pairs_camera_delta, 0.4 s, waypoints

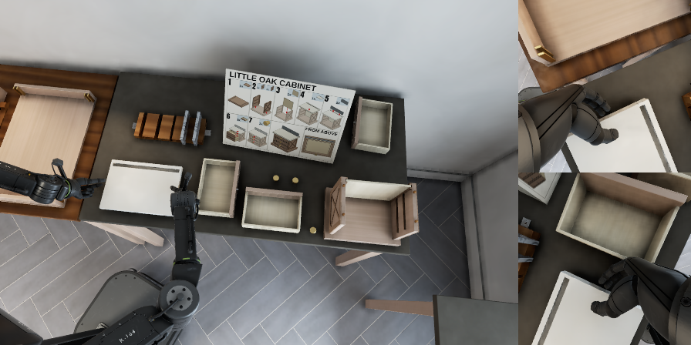R -278 60 1189, -69 -29 66, 58 33 75, 32, tips 12 17 105, 20 61 106, 5 62 105, -9 34 56, -18 33 50. L -549 32 1195, 77 -14 63, 60 -21 -78, 32, tips 13 -17 105, 20 -62 105, 6 -62 105, -8 -34 55, -18 -33 50. Base. Camera 2087, 1 -33 -94

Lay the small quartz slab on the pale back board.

R: position x=-14 y=+8 z=+26 rotation rx=+0.2 ry=+0.8 rz=-0.2 grip=-1 thumb thumb_x=+0 thumb_y=+0 thumb_z=+0 ring ring_x=+0 ring_y=+0 ring_z=+0 little little_x=+0 little_y=+0 little_z=+0 | L: position x=+13 y=+11 z=+26 rotation rx=+0.6 ry=+0.0 rz=+0.0 grip=+1 thumb thumb_x=+0 thumb_y=+0 thumb_z=+0 index index_x=+0 index_y=+0 index_z=+0 middle middle_x=+0 middle_y=+0 middle_z=+0 ring ring_x=+0 ring_y=+0 ring_z=+0 little little_x=-1 little_y=-1 little_z=-1 | base forward=+0 left=+0 turn_left=+0.0
